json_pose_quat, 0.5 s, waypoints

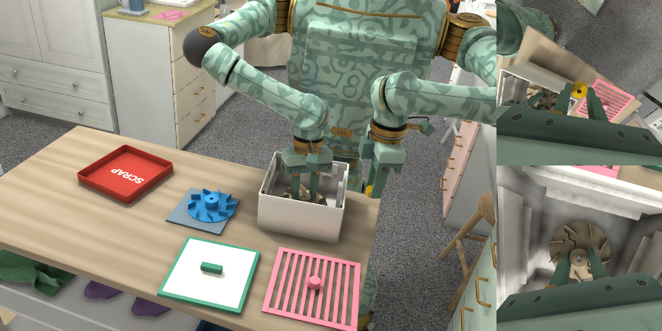R 417 -26 48, 13 7 -99, 52 -86 1, 33. L 477 126 157, 1 0 -100, 95 32 1, 28. Base. Camera 1261 97 693, -79 -25 -56, -32 95 3
{"right": {"position": [0.417, -0.026, 0.048], "rotation": [0.015, -0.961, -0.268, -0.070], "gripper": 0.033}, "left": {"position": [0.477, 0.126, 0.157], "rotation": [0.003, 0.582, 0.813, 0.001], "gripper": 0.028}, "base": [0.000, 0.000, 0.000]}

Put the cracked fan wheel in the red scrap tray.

{"right": {"position": [0.418, -0.036, 0.119], "rotation": [0.016, -0.969, -0.236, -0.071], "gripper": 0.029}, "left": {"gripper": 0.023}}
